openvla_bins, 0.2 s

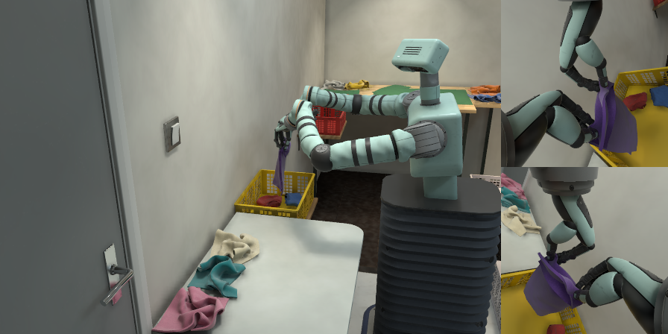R 146 -121 1996, -5 94 34, -98 2 -19, 3, tips 13 34 104, 18 48 106, 3 50 104. L 127 -83 1937, -2 91 41, 72 30 -63, 2, tips 13 -24 104, 18 -39 105, 3 -38 105. Base. Camera 997, -3 -93 -36

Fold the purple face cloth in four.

128 128 127 128 128 128 0 128 128 128 128 128 128 128 128 128 128 128 127 128 128 128 0 128 128 128 128 128 128 128 128 128 128 118 128
